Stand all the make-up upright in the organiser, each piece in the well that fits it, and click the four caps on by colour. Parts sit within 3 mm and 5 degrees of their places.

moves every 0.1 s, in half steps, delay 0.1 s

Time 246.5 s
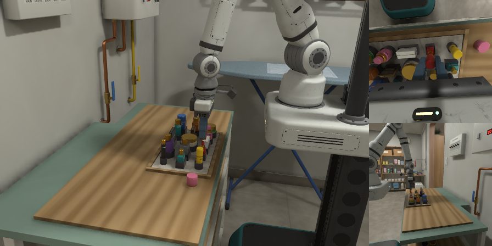C521 R520610500501600500479501402019e549462509

R500532500
R500532500
R502532500
R500530500
R500526500
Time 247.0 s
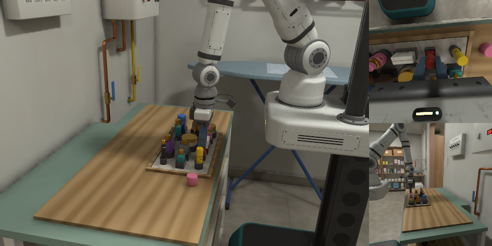C521 R520617500501600500479501402019e543468507

R500526500
R500528500
R500526500
R502514500
R502502500
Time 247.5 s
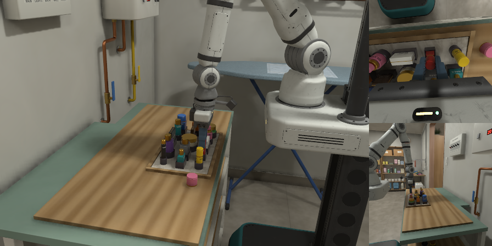C521 R520618500500600500479500402019e541469506

R502492500
R502482500
R500482500
hold
hold
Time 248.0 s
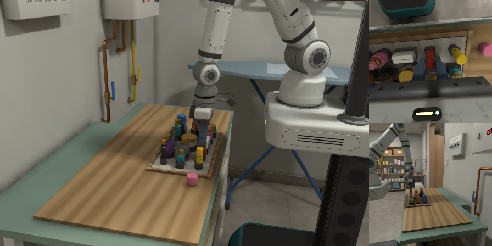C521 R520616500501600500479501402019e544467507

hold
R500504502
R500510500
R500514500
R500512500500500500510
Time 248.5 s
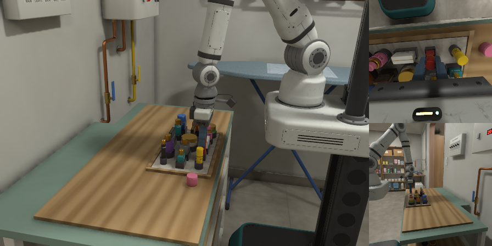C521 R520617500501600500479501402019e543467507

R500506500
R500502500
hold
hold
hold
R500486500
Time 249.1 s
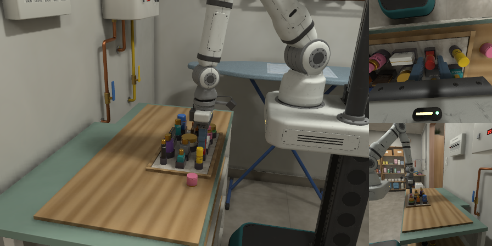C521 R520618500501600500479501402029e541469507

R500468500
R499446496
R497440488500500500514
R487454468
R476476446
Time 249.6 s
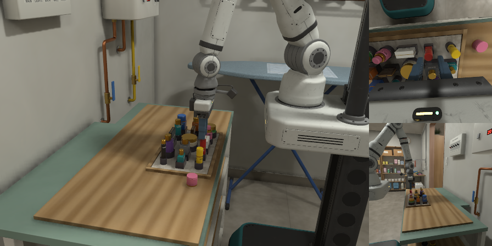C521 R520608498501600500479501402035e549462508

R466492419
R466498401498500500500
R472498391
R479500392
R486504409
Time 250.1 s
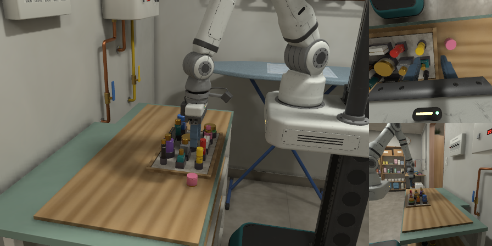C521 R513606476500600500479500402043e551464499

R491514430
R495540460498502500500
R498564482
R499566494
R500548498
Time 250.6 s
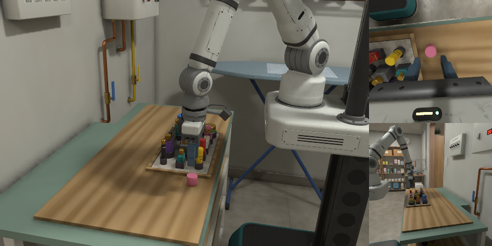C521 R511615464501600500478500402043e546472488

R500524502
hold
hold
hold
R500510500
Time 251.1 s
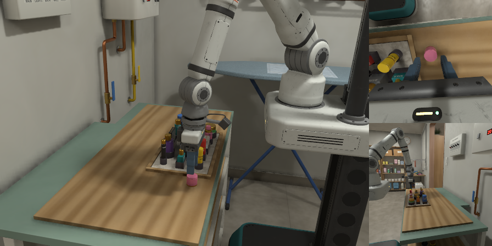C521 R511620464500600500478500402043e543476486

R502524500500498500500
R500540500
R500544500
R500538500
R502526500502500500460
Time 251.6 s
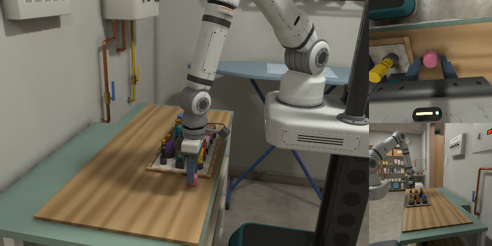C521 R511628464500600500479500402043e539481483

R500514500502500500460
R500506500500500500460
R500502500500500500467
hold
hold
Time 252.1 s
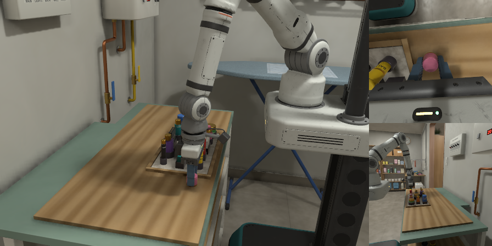C521 R511630464501600501479501402030e537484482

R500484500
R500464502
R502432508
R507412521
R512408545
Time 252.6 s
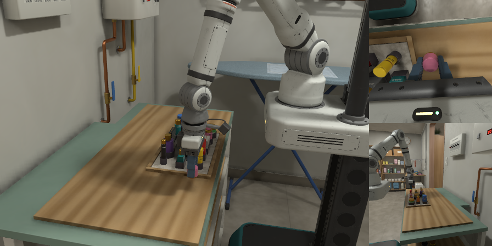C521 R511621464500600501479501402030e541479484

R517420570
R522442591
R525462605
R528480611
R527492613
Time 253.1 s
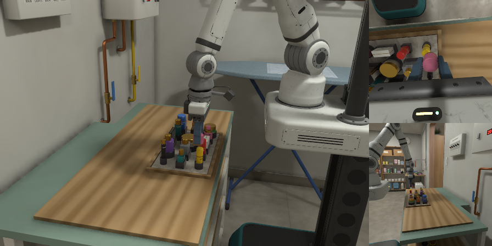C521 R516605485501600500479500402030e552463500

R528500613
R527504613
R528506613
R527508613
R526510609
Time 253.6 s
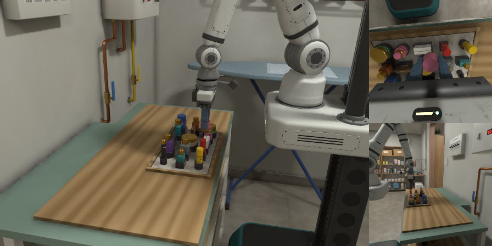C521 R523605513501600500479500402030e553459517

R524512599
R518514572
R509516541
R503512516
hold
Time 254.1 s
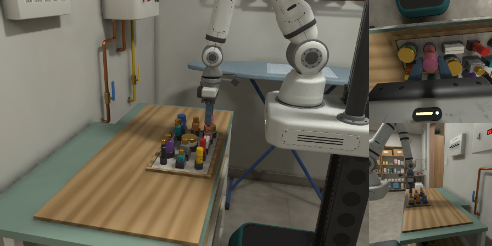C521 R527608531501600500479500402030e552459529

hold
hold
R498512500
R498524500
R500532500
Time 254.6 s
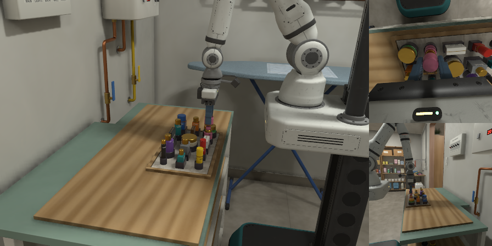C521 R527610531501600500479500402030e550460530

R500532500
R500530500
R500528500
R500526500
R500528500
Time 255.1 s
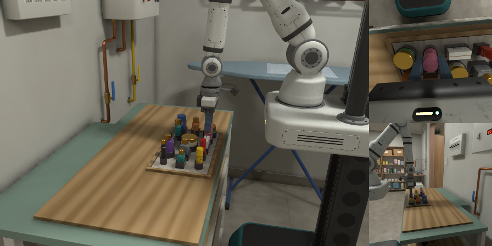C521 R527617531501600500479500402030e542466530

R500528500
R500526500
R500518500
R500506500
R500496500
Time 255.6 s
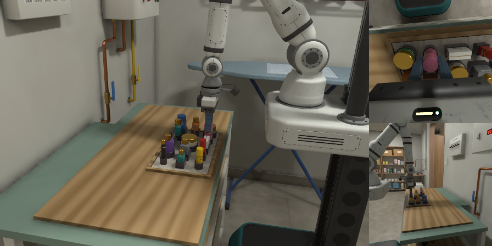C521 R527617531501600500479500402030e542466530

R500486500
R500484500
hold
hold
R500500500
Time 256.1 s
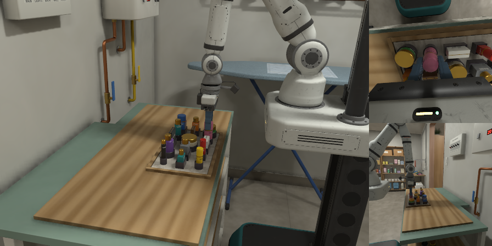C521 R527615531501600500479500402030e544464530

hold
R500502500
R500506500
R500510500
R500510500
R500508500500500500510
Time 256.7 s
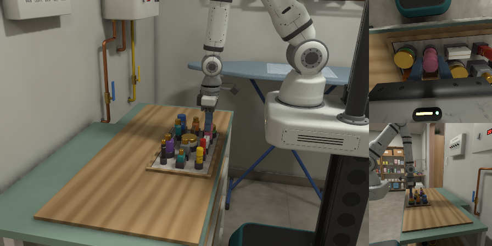C521 R527616531501600500479500402030e543465530

hold
hold
hold
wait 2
R500484500
R500466502
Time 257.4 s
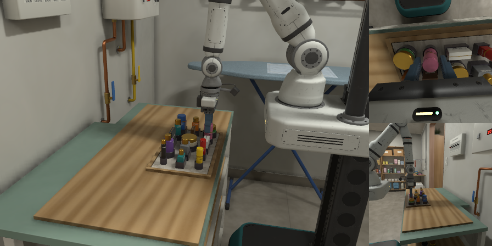C521 R527617531501600500479500402040e542466530

R499440506
R499424516500500500530
R497422542
R498428568
R500432586500502500500
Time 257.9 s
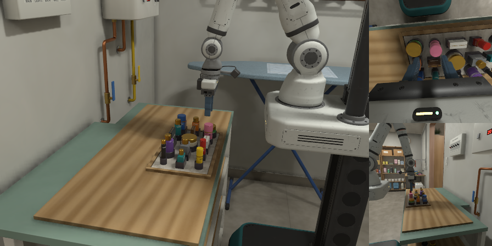C521 R527600537501600500480500402050e558456531

R505430591
R515430587
R521434579500500502500
R520456563
R518480543502500500500
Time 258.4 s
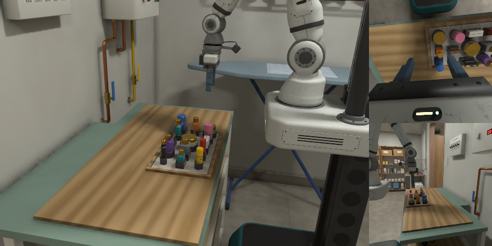C521 R529583558499600499479499402070e577449537

R509508525
R503524512
R501522504
R500510500
hold
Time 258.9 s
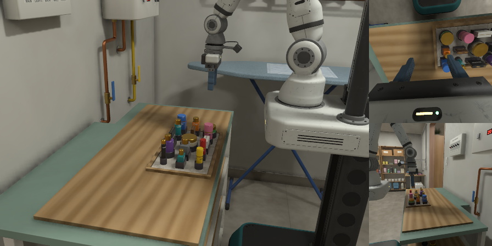C521 R531586563500600500479500402070e577449539

hold
hold
hold
hold
hold
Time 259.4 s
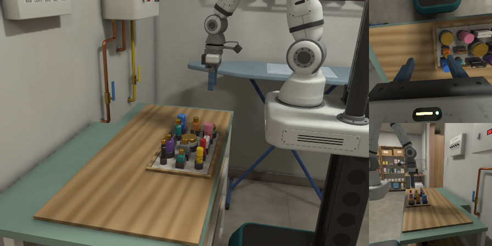C521 R531586562500600500479500402070e577449539

hold
hold
hold
hold
hold
